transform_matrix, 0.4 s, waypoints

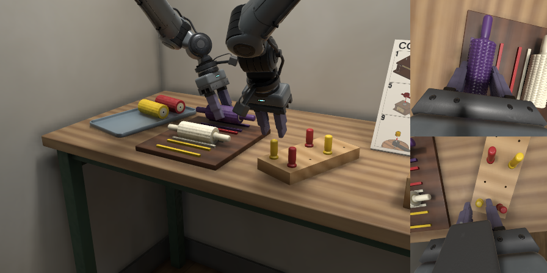R 84 -39 106, 42 1 -91, 3 -100 0, 31. L 268 209 57, -1 -40 -92, -100 0 0, 46. Base. Camera -809 -456 459, 77 53 -35, 55 -83 -3
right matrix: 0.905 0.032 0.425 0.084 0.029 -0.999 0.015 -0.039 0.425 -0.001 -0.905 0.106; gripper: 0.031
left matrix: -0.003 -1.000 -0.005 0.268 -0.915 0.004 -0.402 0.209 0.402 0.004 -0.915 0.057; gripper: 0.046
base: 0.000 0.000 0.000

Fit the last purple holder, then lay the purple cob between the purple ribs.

right matrix: 0.905 0.032 0.425 0.084 0.029 -0.999 0.015 -0.039 0.425 -0.002 -0.905 0.106
left matrix: -0.006 -1.000 0.003 0.269 -0.919 0.004 -0.394 0.209 0.394 -0.005 -0.919 0.044; gripper: 0.061
